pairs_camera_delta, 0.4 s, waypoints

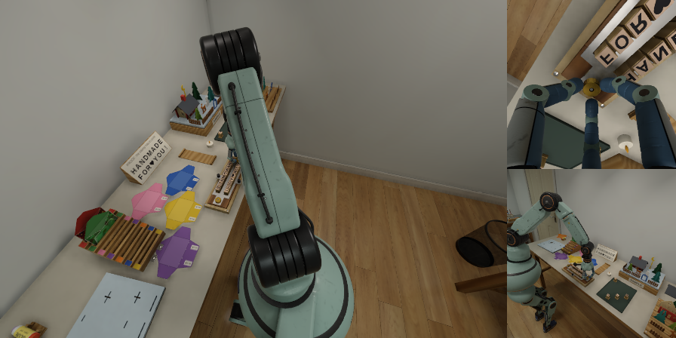R -76 -55 917, 0 63 78, -100 -7 6, 25, tips 0 -21 147, 18 11 146, -17 10 147. Base. Head -73 51. Camera 728, 0 -64 -77

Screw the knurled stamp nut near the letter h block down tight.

position x=+0 y=+0 z=+1 rotation rx=+0.1 ry=-32.5 rz=-40.2 grip=+1 thumb thumb_x=+0 thumb_y=+0 thumb_z=+0 index index_x=+0 index_y=+0 index_z=+0 middle middle_x=+0 middle_y=+0 middle_z=+0 | base forward=+0 left=+0 turn_left=+0.0 | head pan=+0.1 tilt=+0.0
